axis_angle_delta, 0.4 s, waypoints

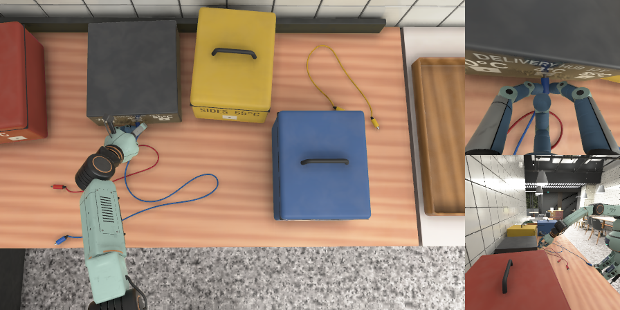R 664 480 42, 65 7 -76, 7 -100 -3, 14, tips 0 -7 142, 11 13 145, 18 -11 95. Base. Camera 512 119 1192, 17 6 -98, 41 -91 2

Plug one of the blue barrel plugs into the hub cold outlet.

position: 0.4 0.2 -0.1; rotation: -0.20 0.13 -0.97 0.8; gripper: 0.0; thumb: 0.0 1.1 -0.7; index: -1.2 -1.6 -0.9; middle: 0.0 0.0 0.0
base: 0.0 0.0 0.0
